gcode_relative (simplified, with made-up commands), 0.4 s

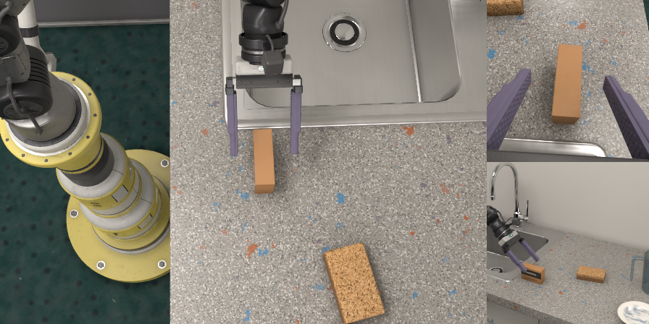R 367 -101 71, 0 -76 -65, -100 0 0, 80. Camera 322 -377 915, 1 29 -96, 100 -4 0

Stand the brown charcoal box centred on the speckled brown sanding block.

G91 G1 X0.1 Y-20.9 Z-34.9 A0.0 B-0.4 C0.0 S54.0
